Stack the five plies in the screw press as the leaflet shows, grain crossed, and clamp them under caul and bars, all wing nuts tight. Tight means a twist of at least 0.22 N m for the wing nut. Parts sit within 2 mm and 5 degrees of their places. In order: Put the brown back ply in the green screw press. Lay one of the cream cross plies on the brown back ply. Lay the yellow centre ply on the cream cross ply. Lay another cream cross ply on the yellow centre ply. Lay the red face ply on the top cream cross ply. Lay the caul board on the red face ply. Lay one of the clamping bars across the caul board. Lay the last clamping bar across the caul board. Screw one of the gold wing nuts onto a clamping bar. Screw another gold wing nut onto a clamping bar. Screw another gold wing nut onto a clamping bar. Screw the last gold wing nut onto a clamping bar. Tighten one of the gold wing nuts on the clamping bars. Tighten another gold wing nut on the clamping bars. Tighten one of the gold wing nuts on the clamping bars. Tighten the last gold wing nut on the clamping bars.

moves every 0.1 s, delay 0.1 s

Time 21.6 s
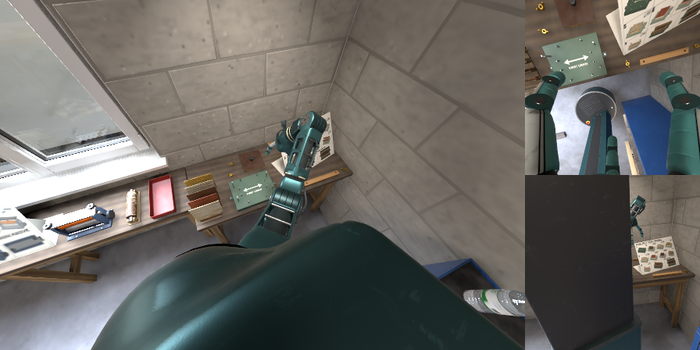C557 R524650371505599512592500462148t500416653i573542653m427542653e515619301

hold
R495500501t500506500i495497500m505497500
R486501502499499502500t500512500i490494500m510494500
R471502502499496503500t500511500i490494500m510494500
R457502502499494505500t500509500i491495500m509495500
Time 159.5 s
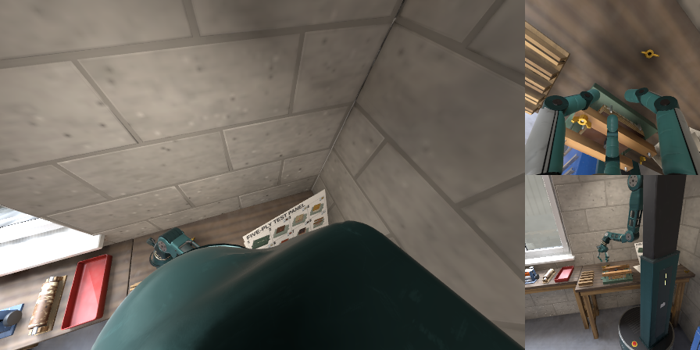C557 R406712281500600499592500540044t500469653i526515652m474515652e476647251

R497502511501503500500
hold
hold
hold
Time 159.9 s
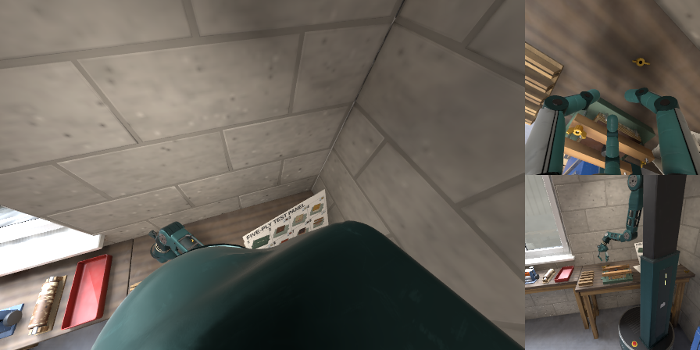C557 R405712284500600500593500538044t500469653i526515652m474515652e474646253

R500505500e501505500
R500513500e500513500
R500520500e500519500
R500524500e500521500
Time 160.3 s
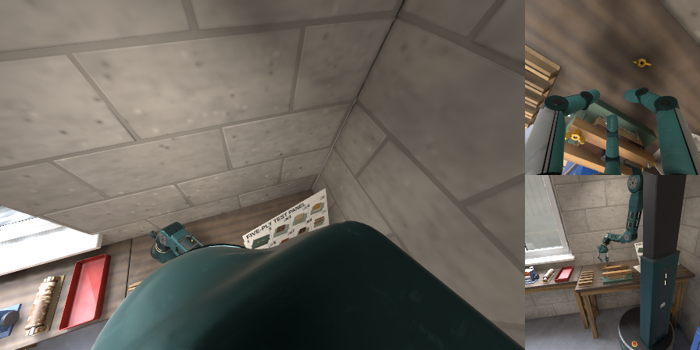C557 R405713284500600500593500538044t500469653i526515652m474515652e474646253

R500525500e500521500
R500523500e500521500
R500519500e500521500
R500513500e501521499
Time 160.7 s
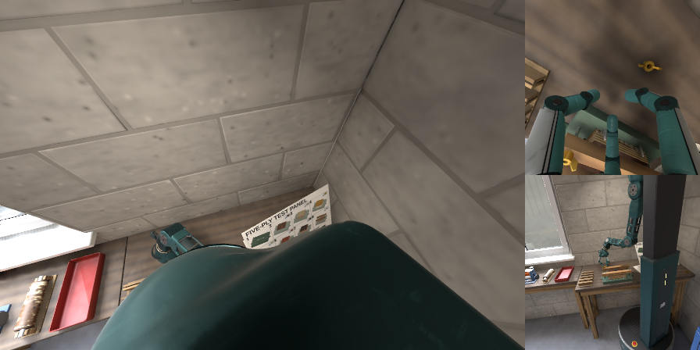C557 R405713284500600500593500538044t500469653i526515652m474515652e474646253

R500506500
hold
hold
hold
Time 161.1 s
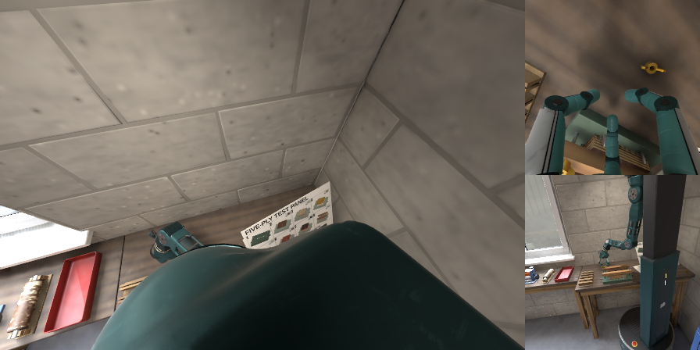C557 R405712284500600500593500538044t500469653i526515652m474515652e474646253

hold
R500499506500501500500
R501499512501502499500
R501499522501504499500
R500500531500506500500
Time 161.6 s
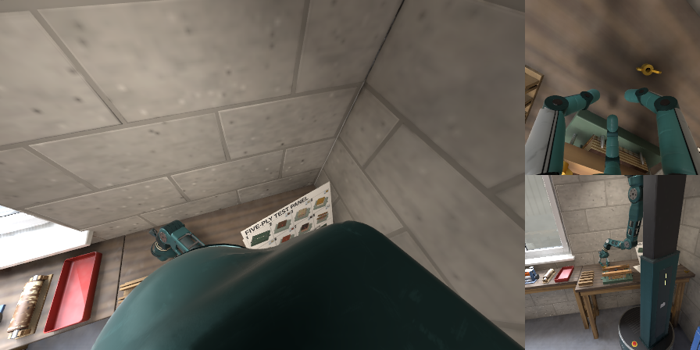C557 R405712288501600501593499536044t500469653i526515652m474515652e473645255

R501502536500507500500
R501503535500507501500
R501503526500505501500
R501502516500503501500
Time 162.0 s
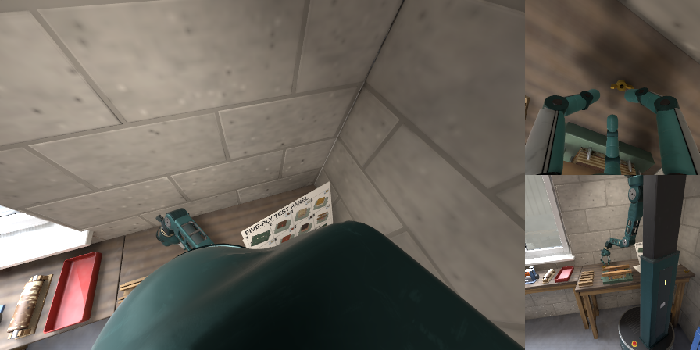C557 R405713303500600500597500526044t500469653i526515652m474515652e469643262

R500501507
hold
R500500500
hold
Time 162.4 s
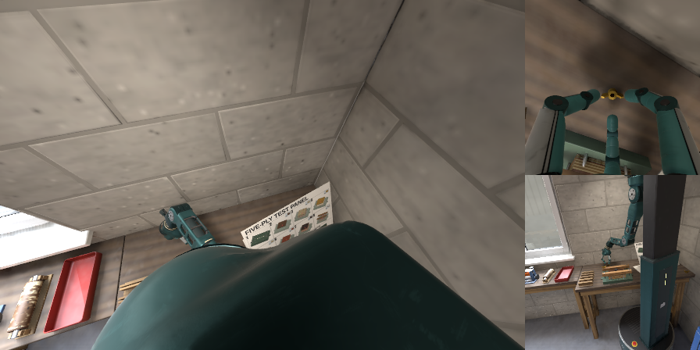C557 R405713306500600500597500524044t500469653i526515652m474515652e468642264

hold
R500504500
R500509499
R500514499
R500518499500501499500
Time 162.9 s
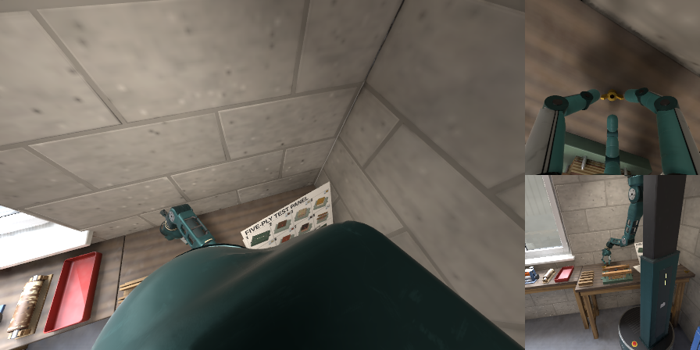C557 R405716305500600500597500524044t500469653i526515652m474515652e468642264

R500516499
R500511499
R500505500
hold
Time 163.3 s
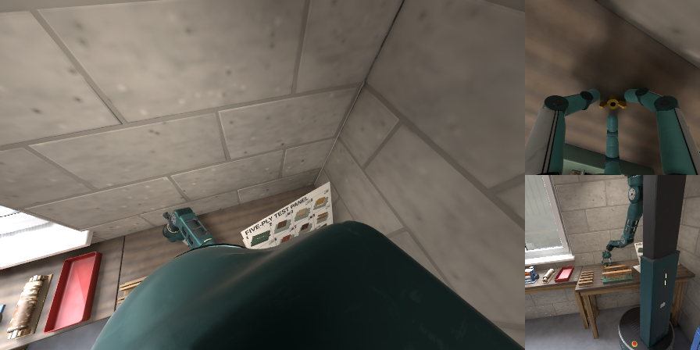C557 R406722305501600500597499523044t500469653i526515652m474515652e466641265

hold
Rt500503500i498499500m501499501
Rt500509500i493496500m506496501
Rt500512500i490494500m510494500
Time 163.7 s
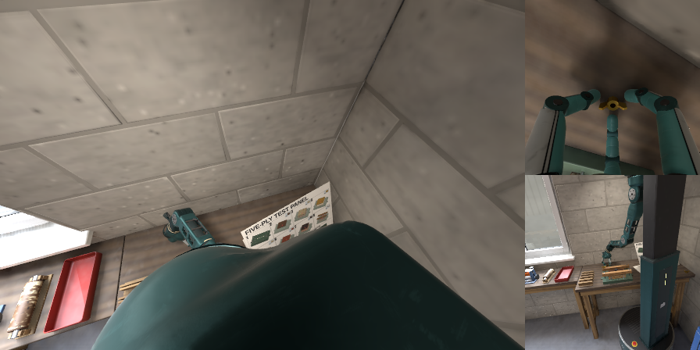C557 R405722305500600500597500523035t500475653i522513652m476514653e466641265

Rt500513500i490494500m511494500
Ri490494500m511494500
Rt500510496i488493494m512493494
Rt500518490i478487485m523487485
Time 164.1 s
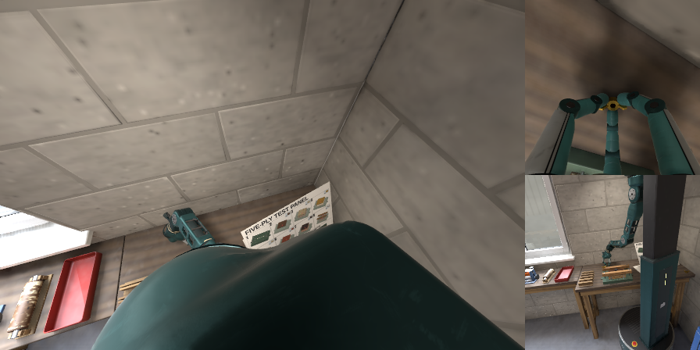C557 R405722305501600500597500523015t500485653i514508653m485509653e466641265

Rt500522487i474485480m528484479
Rt500519489i476486483m526485481
R500498500t500520488i474485481m527484480
R500495500
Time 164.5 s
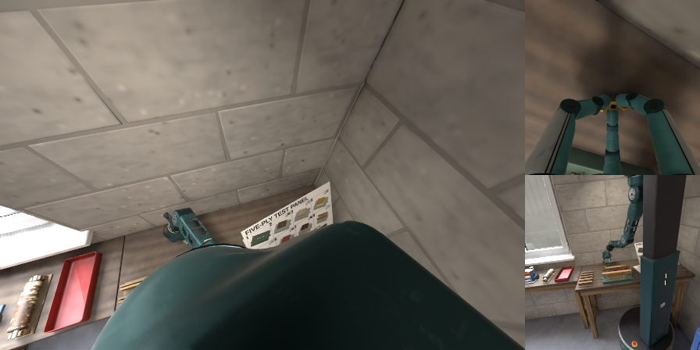C557 R406722305500600500597500523012t500488651i513507651m487508651e466641265

R501489499
R504481498501501500500
R511473493502502498500i473485480m528484479
R519468489502503497500
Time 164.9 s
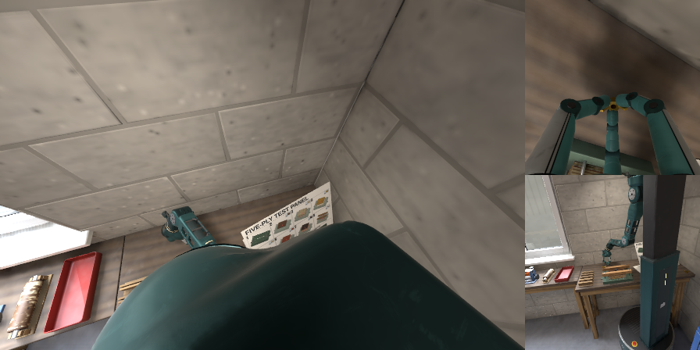C557 R408714304501600502598498522012t500488651i513507651m487508651e471644261

R526463490502503496500
R529461494502501497500
R521465505500495500500
R511473515497489502500
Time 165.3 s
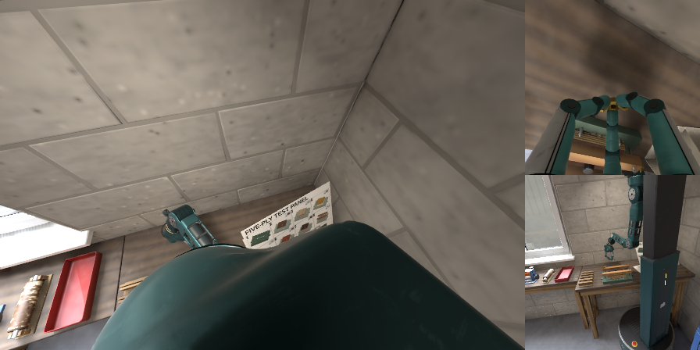C557 R418698302503600504597496523012t500488651i513507651m487508651e478646255

R502484519496488503500
R497494517496491502500
R497498509497495501500
hold
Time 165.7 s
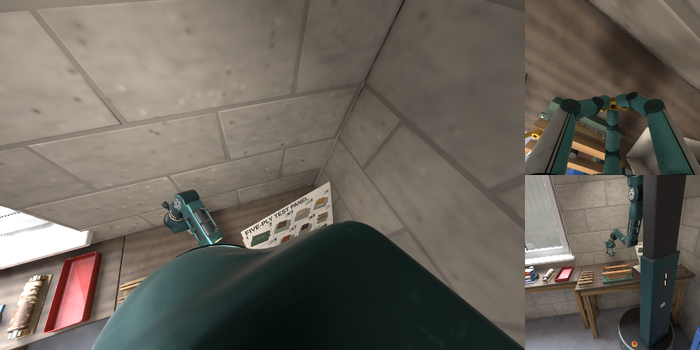C557 R418693308500600499593501535012t500488651i513507651m487508651e475644262

R500499500
hold
B499500500
B492500500
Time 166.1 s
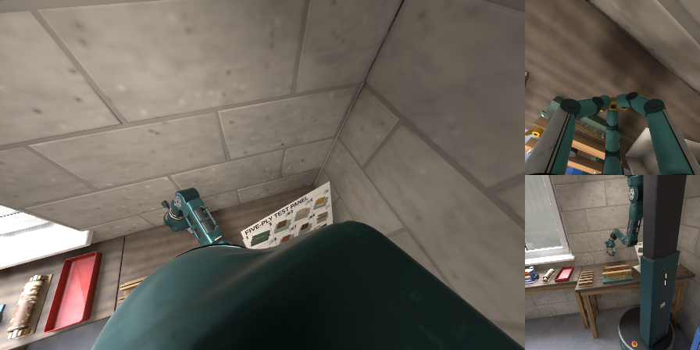C557 R418693308500600499593501536012t500488651i513507651m487508651e474644263

B480500500
B466500499
B454500498
B445500498
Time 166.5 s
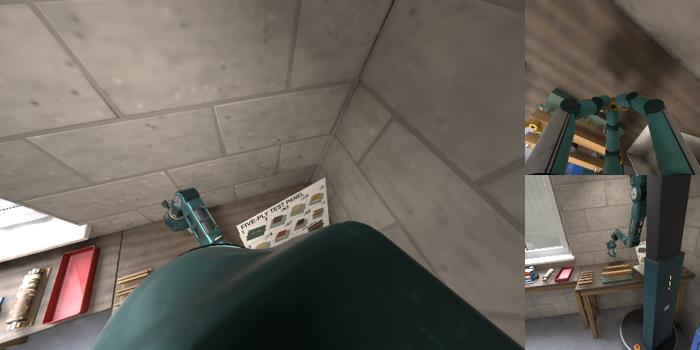C557 R419694308500600499593501536012t500488651i513507651m487508651e475644262

B441500498
B441500499
R499501501i472485480 B444500499
Ri472485480 B451500500
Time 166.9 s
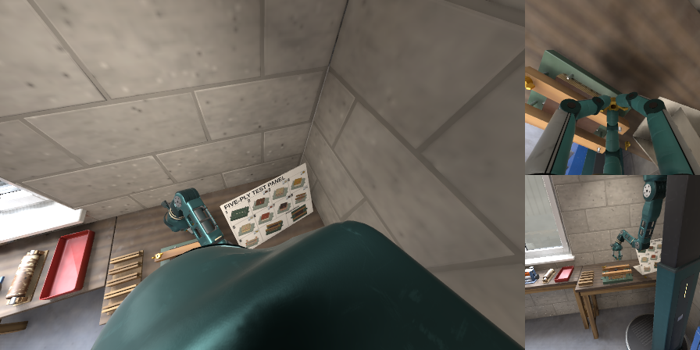C557 R418693308499600499593501536012t500488651i513507651m487508651e474644263

Ri472486480 B463500500
Ri472486480 B476500500
Ri472486480m528485479
Ri472486480m528485479
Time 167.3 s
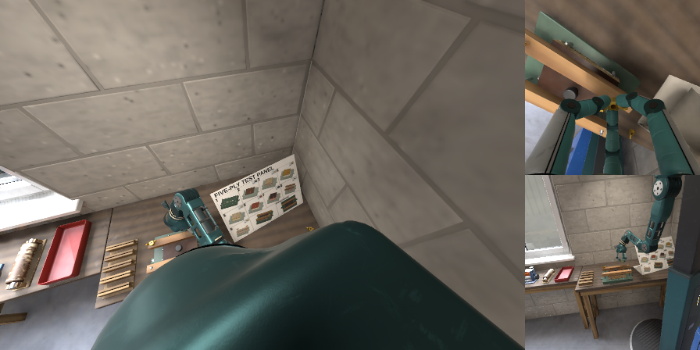C556 R418693309499600499593501536012t500488651i513507651m487508651e473644264

Ri472486480m528485479
Ri472486479m529485479
Ri472486479m529485479
Ri472486479m529485479
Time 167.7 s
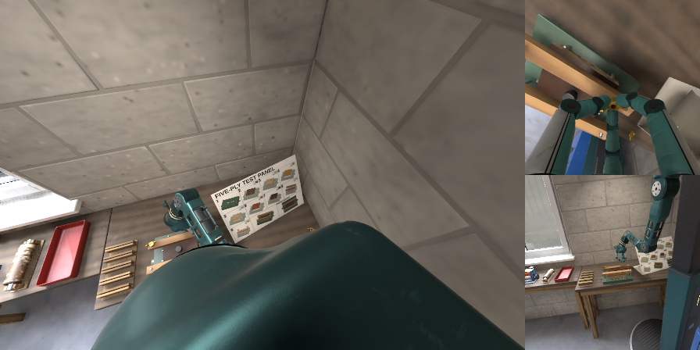C557 R418693308500600499593501536012t500488651i513507651m487508651e475644262

Ri472486479m529485478
Ri472486479m529485478
Ri472486479m529485478
Ri472486479m529485479
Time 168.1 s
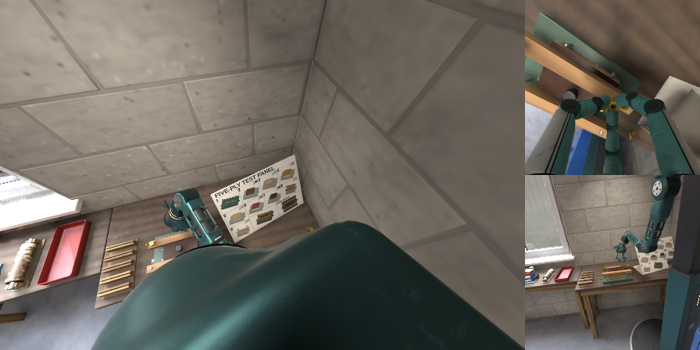C557 R418693308500600499593501536012t500488651i513507651m487508651e475644262

R501499499i471486479m529485479
R506498499500499500500i471486479m529485479
R512498500500497500500i471486479m529485479
R517498501501495500500i471486479m529485479
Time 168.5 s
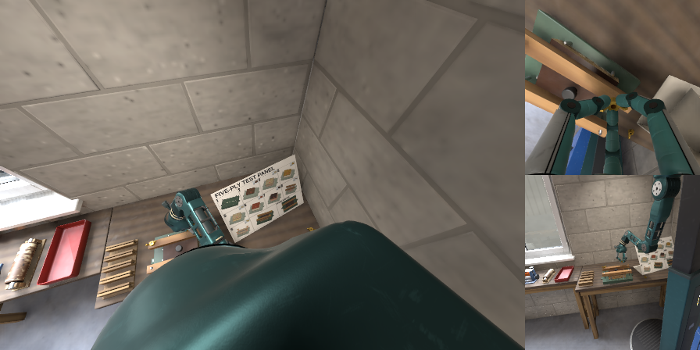C557 R421693308500600499593501538012t500488651i513507651m487508651e475645262

R519498501501495500500i471486479m529485479
R518498500500496500500i471486479m529485479
R514498499500496499500i471486479m529485479
R508498500i471486479m529485479
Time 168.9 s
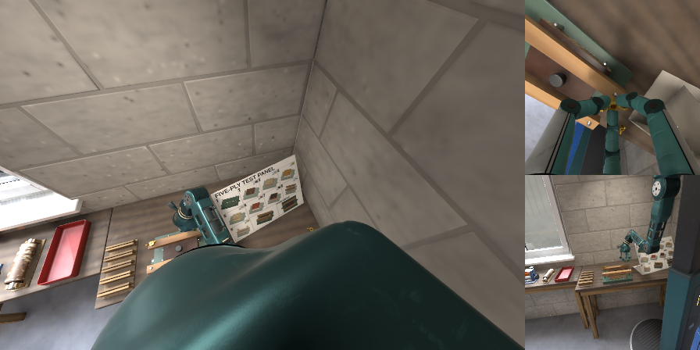C557 R428692308500600500590500544012t500488651i513507651m487508651e478645261

Ri471486479m529485479
Ri471486479m529485479
Ri471486479m529485479
Ri471486479m529485479
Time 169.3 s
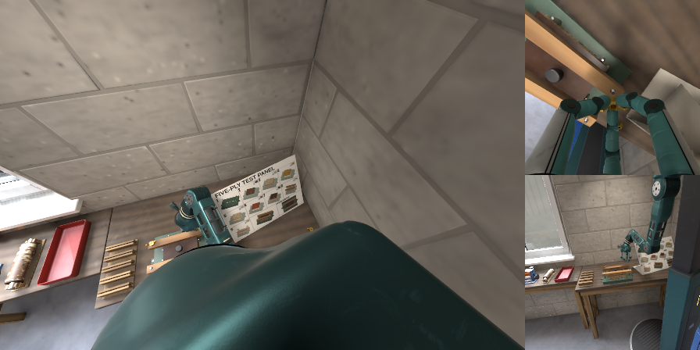C557 R429692308500600500590500544012t500488651i513507651m487508651e479645261

Ri471486479m529485479
Ri471486479m529485479
Ri471486479m529485479
R500501500i471486479m529485479
R500502500i471486479m529485479
R500505500i471486479m529485479
R500508500i471486479m529485479
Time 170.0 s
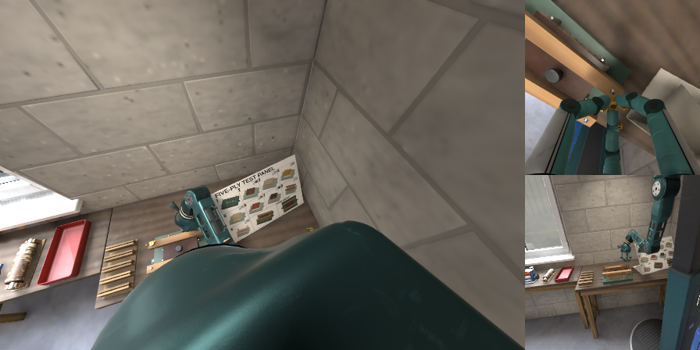C557 R429692308500600500590500544012t500488651i513507651m487508651e479645260

R499511500i471486479m529485479
R499512500i471486479m529485479
R499510500i471486479m529485479
R500508500i471486479m529485479
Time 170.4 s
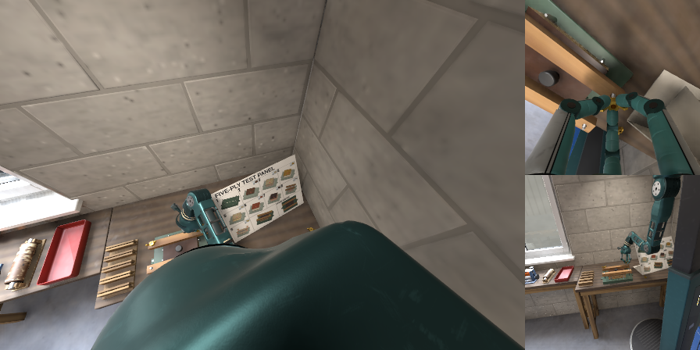C557 R429697308500600500590500544012t500488651i513507651m487508651e479646260

R500506500i471486479m529485479
R500504500500502500500i471487479m529485479
R500503500500504500500i471487479m529485479
R500502500500512500500t500519489i471487479m529486479
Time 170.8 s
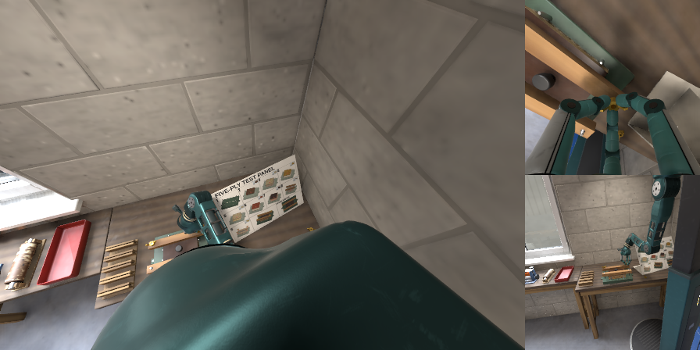C557 R429700308500600500591500542012t500488651i513507651m487508651e479646260

R500501500500521500500i471487479m529486479
R500501500500531500500i471487479m529486479
R500501500500538500500i471487479m529486479
R500501500500539500500i471487479m529486479
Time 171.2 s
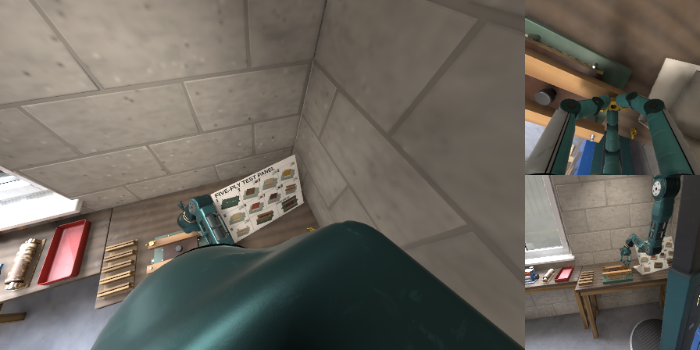C557 R428700309501600499600499507011t500488651i513507651m487508651e482647254

R501501500501535500500i471487479m529486479
R501501500501527500500i471487479m529486479
R500501500500518500500i471487479m529486479
R500501500500508500500i471487479m529486479
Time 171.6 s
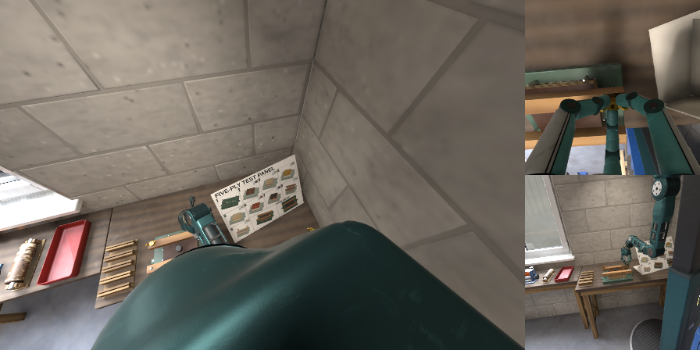C557 R429700309500600500592500461011t500488651i513507651m487508651e484648250

Ri471487479m529486479
Ri471487479m529486479
R500500500500500500500i471487479m529486479
Rt500515492i477490485m523489485
R498498499t500505498i491496496m508496496
R496496498t500499500i501500500m499500500
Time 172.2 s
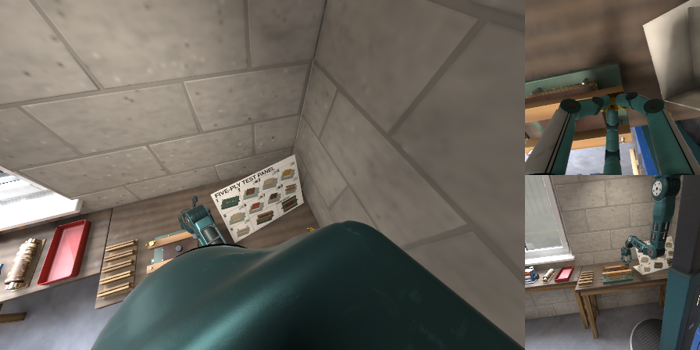C557 R429700309500600500590500457012t500487651i513507651m487508651e484648249

R493494496t500499500
R491493494501500501500t500498499i500500499m499501499
R495495491t500498500i499499498m498501500
R500497487t500493500i499499497m494503500
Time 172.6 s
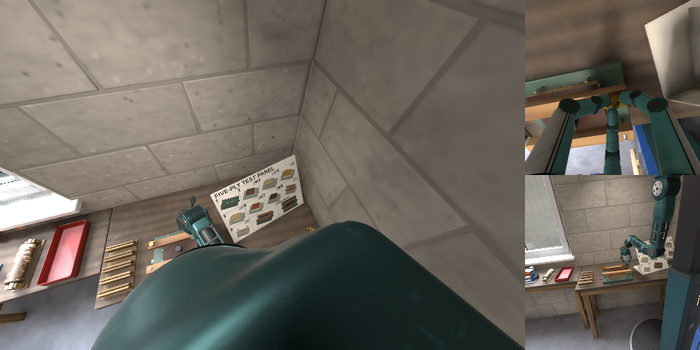C557 R426698307500600501590500457021t500485651i521512654m486508651e484648248

R502499482t500486500i503502497m489506501
R502500480t500485500i503502497
R496500483t500490500i502501497m493504501
R490500488t500498501
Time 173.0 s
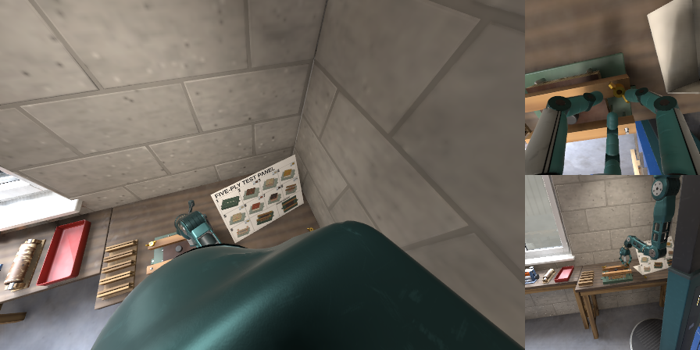C557 R427698302500600501590501457044t500469652i528516652m476514652e487648245

R485500494
R483500500i496498499
R485500505i495497499
R488500509i494497500
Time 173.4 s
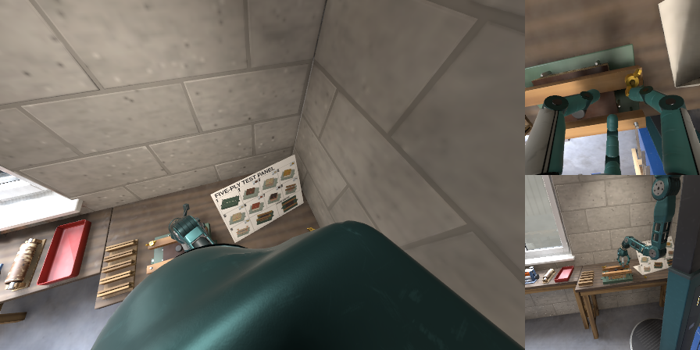C557 R421698299500600500590500457047t500470653i530517651m474515652e484648247

R491499514i495497500
R495500516
R500500517i497498501
R505500516
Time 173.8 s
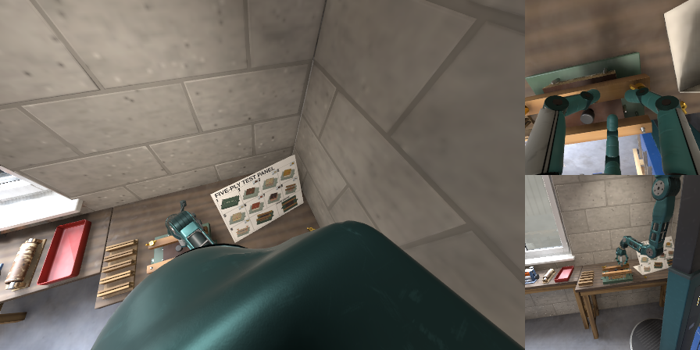C557 R418698305500600500590500457042t500470653i524514651m474515652e481647251

R510501513i502501502
R514502508i505503502
R517502501i507504502
R517502496i508505502
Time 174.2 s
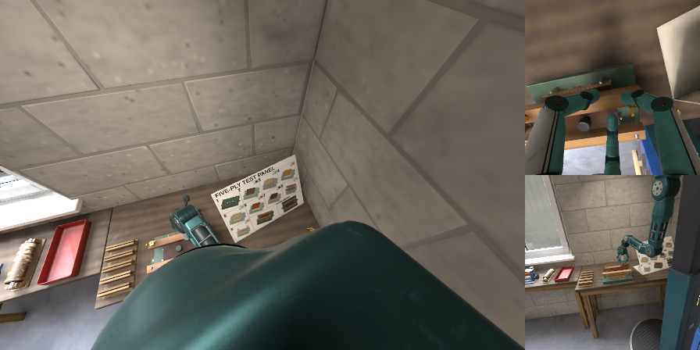C557 R423698309500600501590501457039t500470653i520512651m474515652e483647251

R513501491i508505502
R509501487i507504502
R505500485
R501500484
